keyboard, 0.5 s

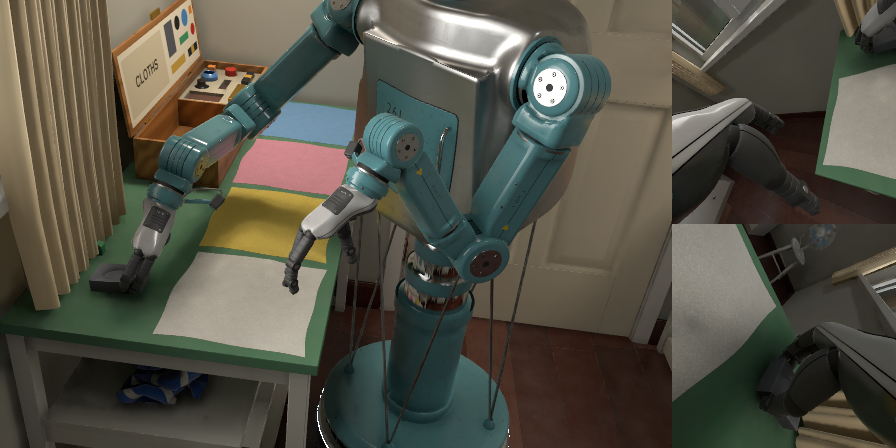R -294 748 1019, -37 93 4, -10 0 -100, 50, tips 15 13 125, 20 78 125, 4 78 126. L 24 614 884, 0 100 0, 78 0 63, 96, tips 15 12 123, 21 -106 124, 4 -106 125. Base. Camera 1493, 4 52 86, 100 -7 0

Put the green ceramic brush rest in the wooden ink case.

R> a4 w40 x15
